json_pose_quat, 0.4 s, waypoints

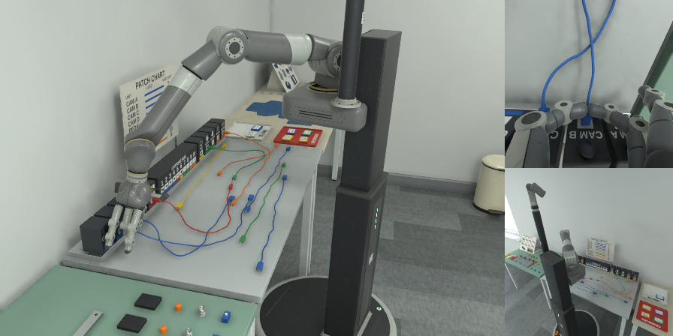R 443 599 50, 10 14 -99, -33 94 10, 0, tips 0 -14 159, 30 94 176, 0 8 160, -30 95 176. Base. Camera -505 1522 820, 45 -80 -40, -87 -50 1
{"arm": {"position": [0.443, 0.599, 0.050], "rotation": [0.059, -0.165, 0.982, 0.063], "gripper": 0.000, "thumb": [0.000, -0.014, 0.159], "index": [0.030, 0.094, 0.176], "middle": [0.000, 0.008, 0.160], "ring": [-0.030, 0.095, 0.176]}, "base": [0.000, 0.000, 0.000]}

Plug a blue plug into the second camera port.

{"arm": {"position": [0.447, 0.600, 0.052], "rotation": [0.063, -0.169, 0.981, 0.064], "thumb": [0.000, -0.009, 0.155], "index": [0.030, 0.096, 0.176], "middle": [0.000, 0.000, 0.156]}}
